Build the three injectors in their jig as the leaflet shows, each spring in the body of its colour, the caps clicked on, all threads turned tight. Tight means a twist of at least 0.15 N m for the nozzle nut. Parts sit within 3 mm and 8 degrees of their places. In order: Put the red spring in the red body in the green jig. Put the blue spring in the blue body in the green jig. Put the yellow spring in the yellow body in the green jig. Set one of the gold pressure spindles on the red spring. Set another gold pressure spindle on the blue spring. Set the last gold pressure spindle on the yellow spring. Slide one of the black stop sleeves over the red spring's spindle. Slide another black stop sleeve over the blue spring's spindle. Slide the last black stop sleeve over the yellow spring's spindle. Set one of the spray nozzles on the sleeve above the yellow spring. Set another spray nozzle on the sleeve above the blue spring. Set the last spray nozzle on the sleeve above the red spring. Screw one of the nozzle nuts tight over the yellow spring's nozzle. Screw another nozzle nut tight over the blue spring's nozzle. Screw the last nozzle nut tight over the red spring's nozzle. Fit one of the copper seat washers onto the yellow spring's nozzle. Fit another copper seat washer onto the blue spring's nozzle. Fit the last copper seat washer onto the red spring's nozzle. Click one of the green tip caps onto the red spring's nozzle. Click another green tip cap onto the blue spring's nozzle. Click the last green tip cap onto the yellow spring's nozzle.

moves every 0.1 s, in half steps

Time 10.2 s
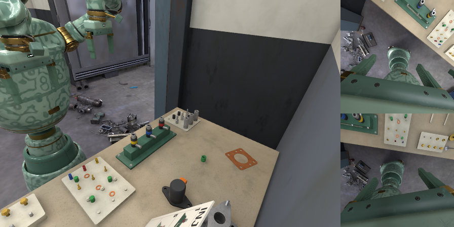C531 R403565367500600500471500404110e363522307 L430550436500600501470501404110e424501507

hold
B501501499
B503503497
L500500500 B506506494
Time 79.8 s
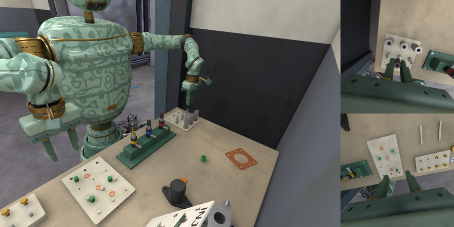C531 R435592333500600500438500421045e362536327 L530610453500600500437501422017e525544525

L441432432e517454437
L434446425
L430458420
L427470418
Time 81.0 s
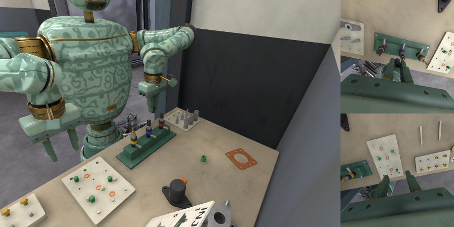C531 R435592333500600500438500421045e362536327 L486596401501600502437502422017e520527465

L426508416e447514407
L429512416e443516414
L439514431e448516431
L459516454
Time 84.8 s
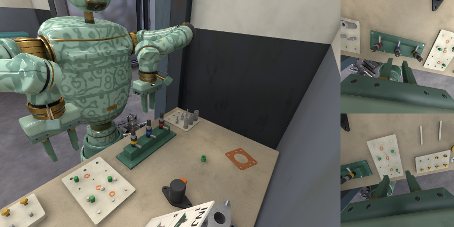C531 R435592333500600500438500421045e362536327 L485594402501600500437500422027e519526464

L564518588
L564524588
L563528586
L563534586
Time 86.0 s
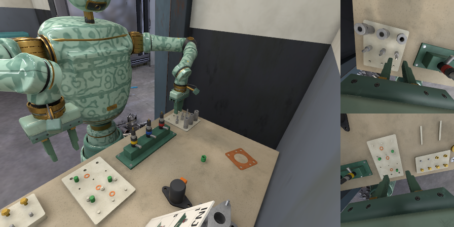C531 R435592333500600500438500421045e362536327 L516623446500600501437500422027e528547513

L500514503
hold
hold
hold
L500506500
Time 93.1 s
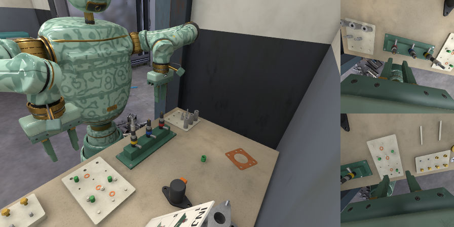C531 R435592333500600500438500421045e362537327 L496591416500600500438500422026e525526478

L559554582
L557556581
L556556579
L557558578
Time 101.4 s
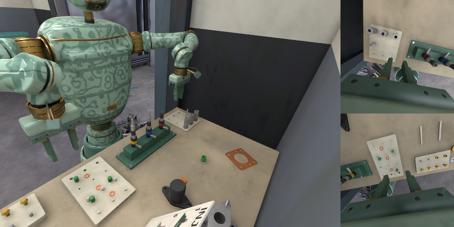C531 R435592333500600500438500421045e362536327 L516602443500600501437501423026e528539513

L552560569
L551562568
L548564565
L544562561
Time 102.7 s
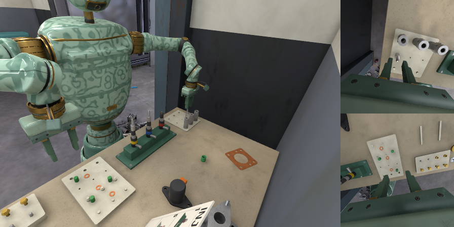C531 R435592333500600500438500421045e362536327 L532625465500600501437501422026e521550533

L496530501
L500538500
L499542499
L499542501
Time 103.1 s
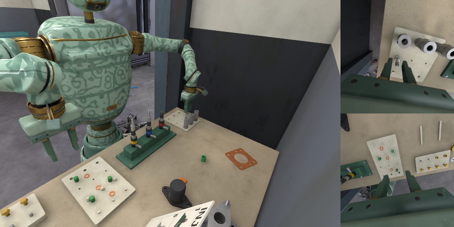C531 R435592333500600500438500421045e362536327 L532632465499600501437500422026e522553532

L499534501
L499524501
hold
L500504500
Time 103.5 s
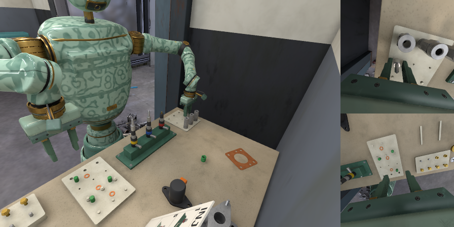C531 R435592333500600500438500421045e362536327 L531638465500600501437500422026e522555531

L500500500
L500500500500500500474
hold
hold
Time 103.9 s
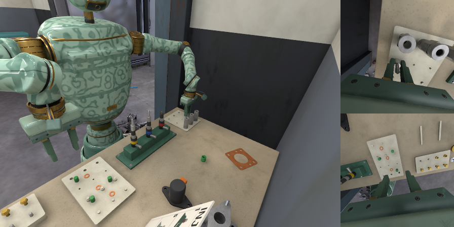C531 R435592333500600500438500421045e362536327 L532638465500600501437500422016e522555531

hold
L499486501
L499466501
L490448490
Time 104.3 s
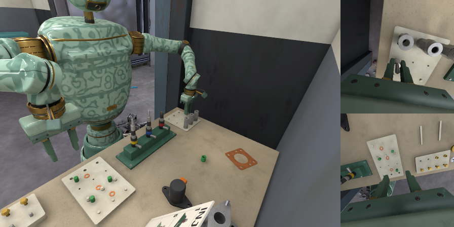C531 R435592333500600500438500421045e362536327 L531635465500600501437500422016e522554532

L478442471
L463436450
L454432434500500500500e524470447
L447432427e526468434
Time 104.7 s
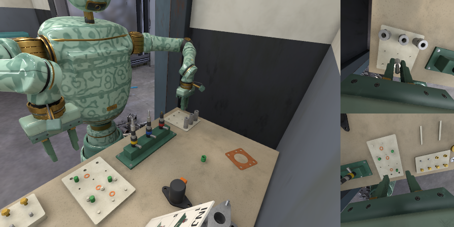C531 R435592333500600500438500421045e362537327 L524620454500600500437500422016e525549526

L444434424
L443436422
L443438422
L441442421
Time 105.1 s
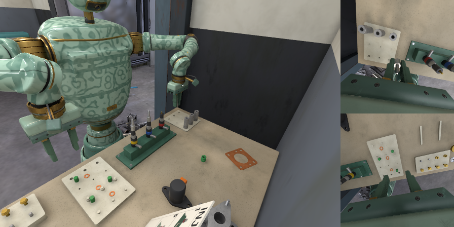C531 R435592333500600500438500421045e362537327 L512607438501600501437501422016e529542509

L440444419
L438450418
L438462418
L448480431
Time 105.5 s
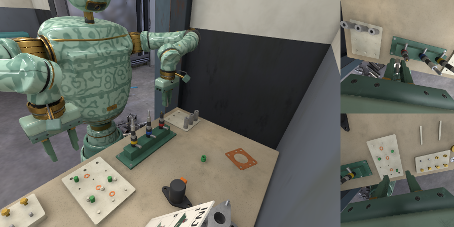C531 R435592333500600500438500421045e362537327 L499598420501600501437501422016e528534487

L466504455
L484514480
L494510494
hold
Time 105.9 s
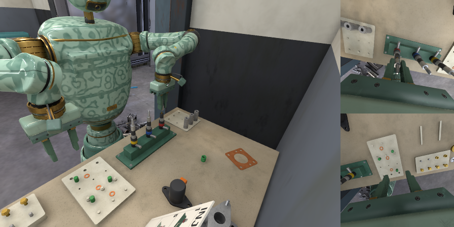C531 R435592333500600500438500421045e362537327 L496600416501600500437501422016e527534480

hold
hold
L500504503
L500510503
L499516501
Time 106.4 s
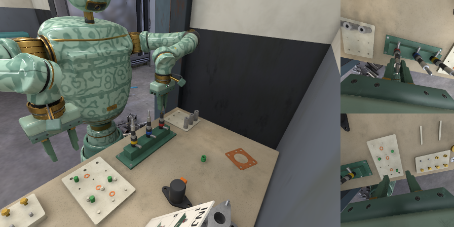C531 R435592333500600500438500421045e362537327 L496601416501600500437501422016e527535480

L499520501
L499518501
L500512500
L500506500
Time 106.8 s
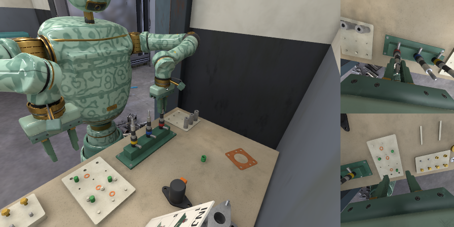C531 R435592333500600500438500421045e362537327 L496604416500600500437501422016e527537479

hold
hold
L499498501
L499498501500500500510
hold
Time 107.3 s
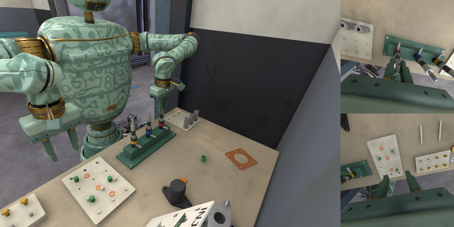C531 R435592333500600500438500421045e362537327 L496605416500600500437501422027e527537479

hold
hold
L500496500
L500482500
L500464500
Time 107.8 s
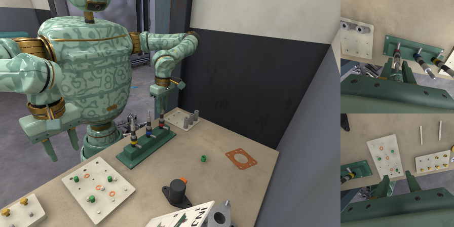C531 R435592333500600500438500421045e362537327 L496602416500600500437501422026e527536479

L499442501
L501426504
L514428512
L531446521500500500510
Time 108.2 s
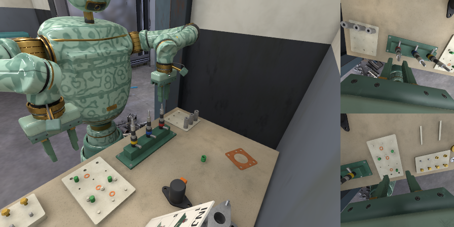C531 R435592333500600500438500421045e362537327 L498588417501600500437500422026e526527482

L551490534
L568534543
L572564547
L570574544e513564557
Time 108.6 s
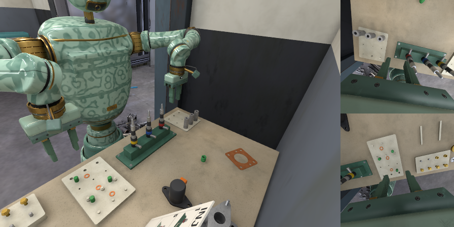C531 R435592333500600500438500421045e362537327 L510594425500600500437500422036e529532494

L564580541
L560582540
L557584537
L550580532
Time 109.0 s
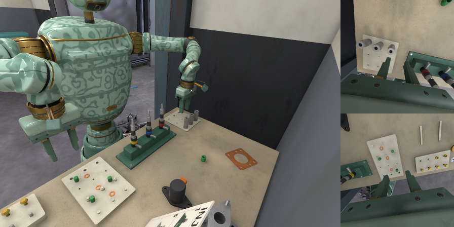C531 R435592333500600500438500421045e362537327 L524614434500600501437500422036e530545504

L535562522
L519542515
L507520507
hold
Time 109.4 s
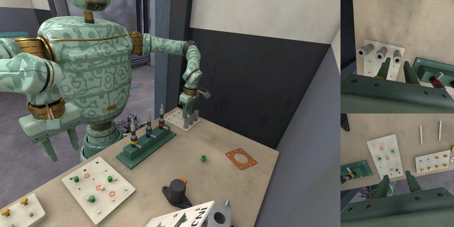C531 R435592333500600500438500421045e362537327 L528622437500600500437500422036e529551507

hold
hold
L500508500501500499500
L500516500
L500524500
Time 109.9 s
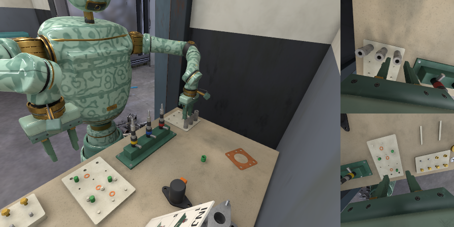C531 R435592333500600500438500421045e362537327 L528623437501600501437501422036e529552506

L500528500
L500532500
L500530500
L499524501
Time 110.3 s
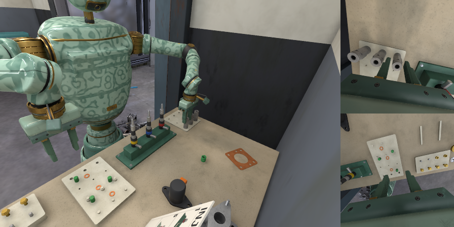C531 R435592333500600500438500421045e362537327 L528630437501600501437501422036e529555505

L499516501
L500508500
hold
hold
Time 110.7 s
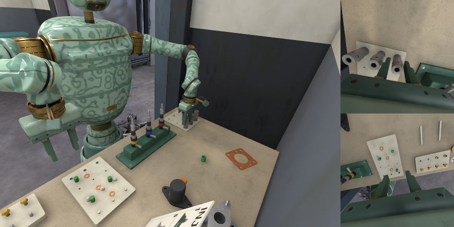C531 R435592333500600500438500421045e362537327 L528632436501600501437501422036e529556505

L499500501500500500464
hold
hold
hold
L499496501
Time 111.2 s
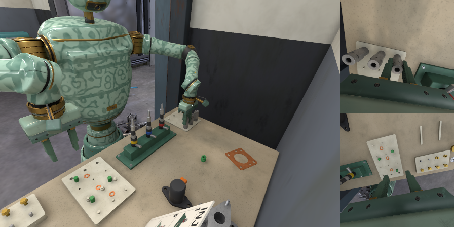C531 R435592333500600500438500421045e362537327 L528632437501600501437501422025e529556505

L499478501
L500454500500498500500
L497426497500490500500
L493406493500480500500
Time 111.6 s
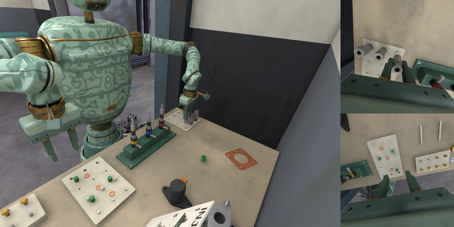C531 R435592333500600500438500421045e362537327 L528624436501600501440501420025e529552506

L485396487500476500500
L476394478500474500500
L464398468500474500500
L456404459501474501500
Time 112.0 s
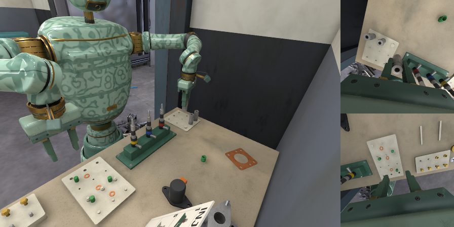C531 R435592333500600500438500421045e362536327 L522600431501600501458501409025e529539503

L445414451501474501500
L439426445500474500500
L431438439500474500500
L427448434500474500500
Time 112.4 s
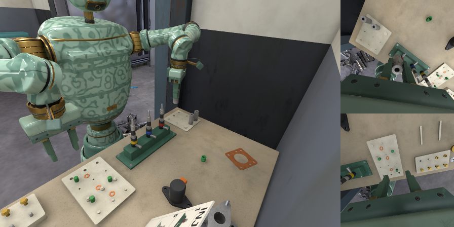C531 R435592333500600500438500421045e362536327 L511586420501600501474502404025e527526490

L423458430500474500500
L420466427499474501500
L417476427499474501500
L418486429497474500500
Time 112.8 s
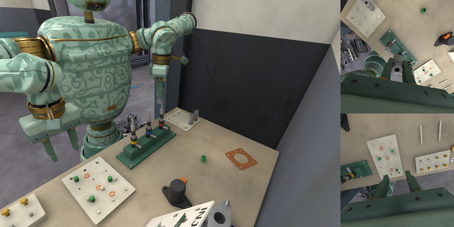C531 R435592333500600500438500421045e362536327 L493579403501600502495502400025e519516471

L418494426499474499500
L418502426499474501500
L420510427499474501500e444504418
L425520433497474500500e445512425
